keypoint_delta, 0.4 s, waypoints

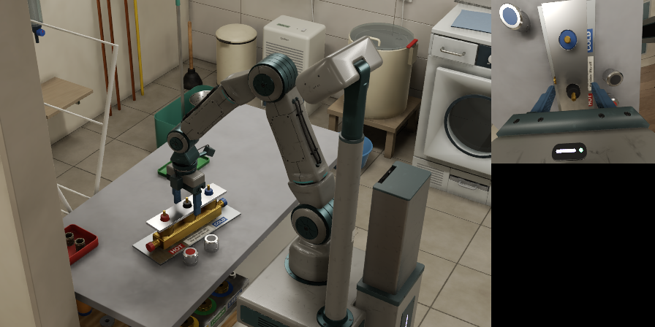R -162 1295 1755, 1 100 -1, 73 -1 -69, 71. Base. Camera 1387, 0 55 84, 100 0 0

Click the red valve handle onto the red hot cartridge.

R501455496492500492506500508 B500500500
